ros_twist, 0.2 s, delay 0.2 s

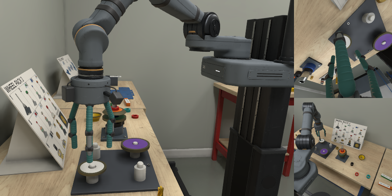R 583 282 106, 0 0 -100, 0 -100 0, 96. Base. Camera 535 909 403, -15 -96 -23, -99 15 4

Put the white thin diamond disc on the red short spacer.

twist: {linear: {x: -0.002, y: -0.005, z: -0.104}, angular: {x: 0.00, y: 0.00, z: 0.00}}
gripper: {position: 0.096}
cmd_vel: {linear: {x: 0.000, y: 0.000}, angular: {z: 0.00}}
